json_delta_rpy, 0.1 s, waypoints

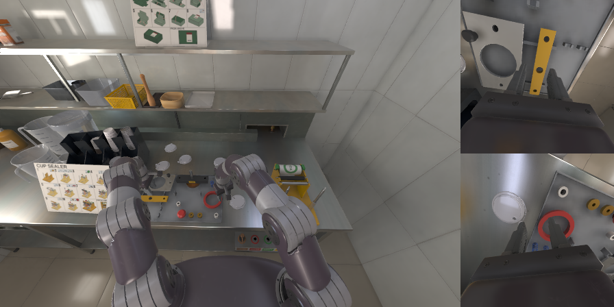R 482 40 112, 0 0 -100, -49 87 -1, 44. L 525 464 111, 1 0 -100, -100 2 -1, 43. Base. Camera 29 5 885, 72 0 -70, 0 -100 0

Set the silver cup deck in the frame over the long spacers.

{"right": {"position": {"x": -0.7, "y": -0.4, "z": 0.5}, "rotation": {"roll": 0.0, "pitch": -0.1, "yaw": 0.0}}, "left": {"position": {"x": -1.1, "y": -0.7, "z": 0.4}, "rotation": {"roll": -0.1, "pitch": 0.1, "yaw": -0.2}}, "base": {"forward": 38.3, "left": 18.2, "turn_left": 0.1}}
